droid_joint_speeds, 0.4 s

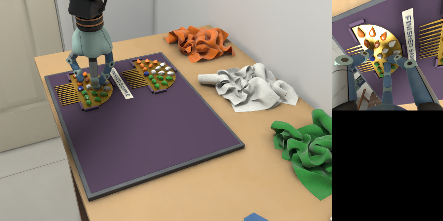R joints -34 41 87 -7 44 86, 446 320 840, 0 1 -100, 68 -73 -1, 27, tips 0 -44 146, 9 5 147, -9 4 146. Torso joints 252. Base. Camera 278 -388 1335, 36 69 -63, 90 -43 3

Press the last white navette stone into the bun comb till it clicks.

[0.00, 0.06, -0.03, -0.01, -0.03, 0.00, 0.83, 0.000, 0.003, 0.001, 0.000, 0.000, 0.000, 0.000, 0.000, 0.000, -0.001, 0.000, 0.000, 0.000]
